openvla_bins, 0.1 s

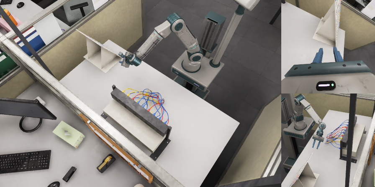R -149 -268 1533, -51 -16 85, 35 -94 3, 35. Base. Camera 1431, -4 -48 -88

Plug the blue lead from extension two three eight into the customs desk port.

119 115 136 134 134 137 80 128 128 128
